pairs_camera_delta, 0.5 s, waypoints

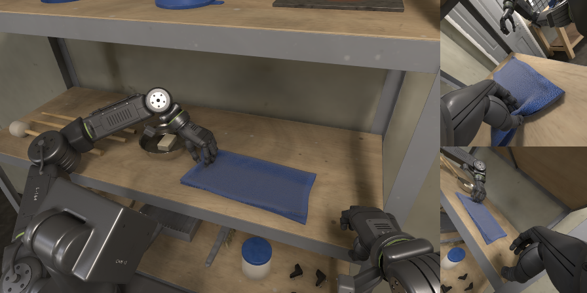R 220 157 526, 5 52 86, 0 -86 52, 32, tips 13 17 104, 17 62 105, 4 61 105, -10 62 102, -23 63 92. L -45 43 849, 18 82 54, -88 -11 47, 11, tips 12 -26 105, 18 -48 106, 3 -50 105, -11 -47 102, -23 -50 92. Camera 558, -5 -80 -60

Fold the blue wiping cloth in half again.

R: position x=+0 y=+0 z=+1 grip=+1 thumb thumb_x=+0 thumb_y=+1 thumb_z=+0 index index_x=+0 index_y=+1 index_z=+0 middle middle_x=-1 middle_y=+0 middle_z=+0 ring ring_x=+0 ring_y=+0 ring_z=+0 little little_x=+0 little_y=+0 little_z=+0 | L: position x=+6 y=+4 z=+0 rotation rx=+0.0 ry=+0.6 rz=+0.5 grip=-11 thumb thumb_x=+0 thumb_y=-3 thumb_z=+0 index index_x=+0 index_y=+6 index_z=-1 middle middle_x=+0 middle_y=+9 middle_z=+0 ring ring_x=+0 ring_y=+9 ring_z=+0 little little_x=+0 little_y=+9 little_z=+0
